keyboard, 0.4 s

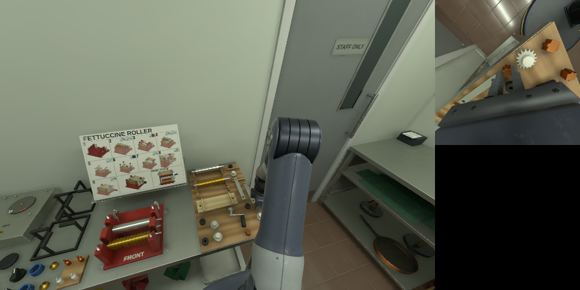R 200 712 454, 0 100 0, -12 0 -99, 20. Base. Camera 749, 0 59 81, 100 0 0

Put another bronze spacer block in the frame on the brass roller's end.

> a1 r11 s1 x10
